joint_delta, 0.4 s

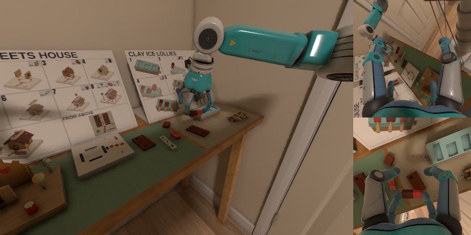R joints 44 58 -39 105 -125 90 13, 513 -336 96, 33 -8 -94, -80 -55 -23, 68, tips 0 -41 123, 40 0 123, 0 41 123, -41 0 123. L joints 41 35 -10 113 -76 94 -128, 376 117 265, -19 -82 -54, -97 25 -4, 126, tips 0 73 123, 73 0 123, 0 -73 123, -73 0 123. Torso joints 440. Base. Camera 155 -49 265, 77 -48 -43, -53 -85 0

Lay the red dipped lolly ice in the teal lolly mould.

R521456525364437575710485t500500500i500500500m500495500r505500500 L501500500500501500500500 B500500500
